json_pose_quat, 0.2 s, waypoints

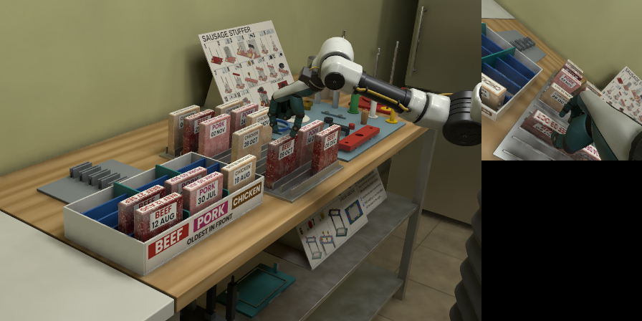R 494 -480 146, 0 0 -100, 87 -49 0, 18, tips 16 23 124, 15 71 125, 6 43 74, -10 40 66, -22 39 59. Base. Camera 497 906 638, 6 -92 -39, -99 -10 6
{"arm": {"position": [0.494, -0.480, 0.146], "rotation": [0.000, -0.864, -0.503, -0.003], "gripper": 0.018, "thumb": [0.016, 0.023, 0.124], "index": [0.015, 0.071, 0.125], "middle": [0.006, 0.043, 0.074], "ring": [-0.010, 0.040, 0.066], "little": [-0.022, 0.039, 0.059]}, "base": [0.000, 0.000, 0.000]}

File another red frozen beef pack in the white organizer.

{"arm": {"position": [0.493, -0.480, 0.120], "rotation": [0.000, -0.864, -0.503, 0.001], "gripper": 0.012, "thumb": [0.016, 0.027, 0.124], "index": [0.015, 0.066, 0.125], "ring": [-0.010, 0.041, 0.065], "little": [-0.021, 0.039, 0.058]}}
